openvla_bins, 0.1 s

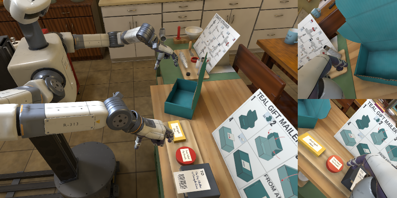R 14 152 677, 4 75 66, 96 -22 19, 96, tips 15 -12 123, 24 105 124, 6 106 125, -10 40 66, -22 39 59. L 94 -183 1055, 4 75 66, -96 22 -19, 96, tips 15 12 123, 23 -106 124, 6 -106 125, -10 -40 66, -21 -39 60. Base. Camera 763, -4 -75 -66

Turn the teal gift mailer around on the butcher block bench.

128 128 128 128 128 128 255 128 128 128 128 128 128 128 128 128 128 128 128 128 128 128 128 128 128 128 128 128 255 128 128 128 128 128 128 128 128 128 128 128 128 128 128 128 128 128 128
